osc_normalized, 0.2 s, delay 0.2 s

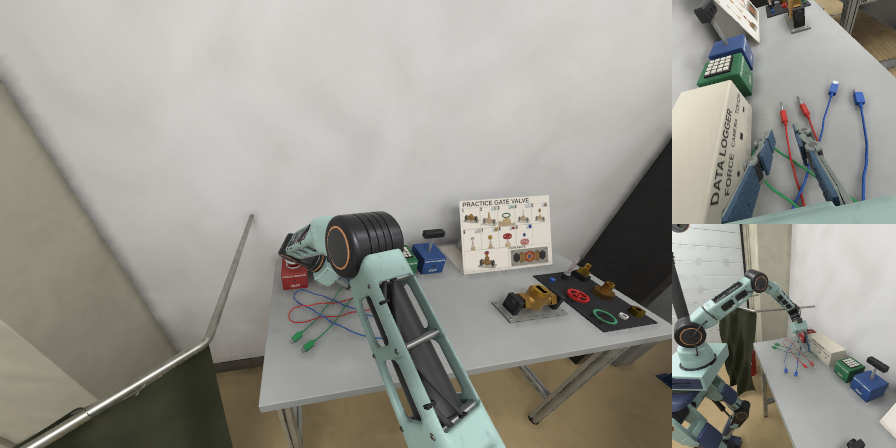R 564 214 69, 30 -65 -70, -91 -42 0, 34. Base. Camera 7 156 656, 83 20 -52, 23 -97 0

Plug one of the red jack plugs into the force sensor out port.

[0.057, -0.138, -0.074, 0.009, 0.016, 0.000, 0.51, 0.000, 0.000, 0.000]
